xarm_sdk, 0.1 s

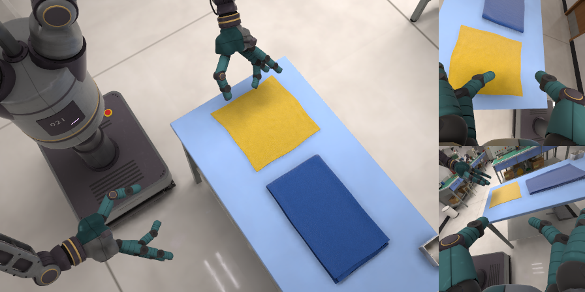R 649 95 1021, -8 92 -37, 95 -5 -32, 108, tips 0 -78 232, 37 164 207, 0 58 234, -37 164 207. L 412 646 959, 68 -22 -69, 5 -94 35, 108, tips 0 78 232, 37 -164 206, 0 -58 234, -37 -164 206. Camera 1093 176 2396, -34 17 -93, 54 84 -5
right.set_servo_cartesian([649.2, 95.0, 1021.4, -139.7, -60.7, 50.6])
right.set_gripper_position(454)
right.move_thumb(0.0, -78.3, 232.0)
right.move_index(36.8, 164.4, 206.6)
right.move_middle(0.0, 57.8, 234.4)
right.move_ring(-36.8, 164.4, 206.6)
left.set_servo_cartesian([412.3, 646.2, 959.3, 153.3, -39.0, 20.8])
left.set_gripper_position(456)
left.move_thumb(0.0, 78.2, 232.0)
left.move_index(36.8, -164.4, 206.5)
left.move_middle(0.0, -58.4, 234.5)
left.move_ring(-36.8, -164.4, 206.5)

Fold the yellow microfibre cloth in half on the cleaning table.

right.set_servo_cartesian([639.3, 131.8, 1013.2, -145.9, -56.1, 59.9])
right.set_gripper_position(373)
right.move_thumb(0.0, -68.3, 232.0)
right.move_index(36.9, 163.5, 206.8)
right.move_middle(0.0, 46.8, 234.4)
right.move_ring(-36.9, 163.5, 206.8)
left.set_servo_cartesian([422.3, 659.3, 955.9, 158.1, -33.0, 22.9])
left.set_gripper_position(373)
left.move_thumb(0.0, 68.2, 232.0)
left.move_index(36.9, -164.5, 206.7)
left.move_middle(0.0, -46.4, 234.5)
left.move_ring(-36.9, -164.5, 206.7)
